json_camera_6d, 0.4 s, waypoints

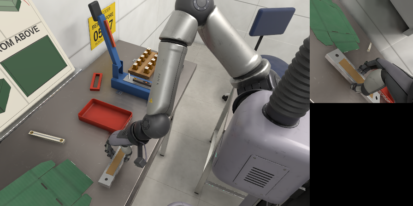R -108 160 699, -9 74 67, -93 -31 21, 29, tips 12 17 105, 20 58 106, 5 59 105, -9 36 46. Base. Camera 645, 10 -72 -69
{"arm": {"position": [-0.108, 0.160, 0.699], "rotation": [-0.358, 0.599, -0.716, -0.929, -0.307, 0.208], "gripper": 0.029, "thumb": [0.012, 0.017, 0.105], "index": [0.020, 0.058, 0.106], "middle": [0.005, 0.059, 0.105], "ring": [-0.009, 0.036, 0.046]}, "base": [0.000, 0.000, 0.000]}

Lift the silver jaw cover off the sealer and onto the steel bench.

{"arm": {"position": [-0.110, 0.177, 0.712], "rotation": [-0.356, 0.596, -0.719, -0.929, -0.307, 0.206], "gripper": 0.014, "thumb": [0.014, 0.039, 0.099], "index": [0.019, 0.047, 0.102], "middle": [0.005, 0.049, 0.102], "ring": [-0.009, 0.036, 0.046]}, "base": [0.000, 0.000, 0.000]}
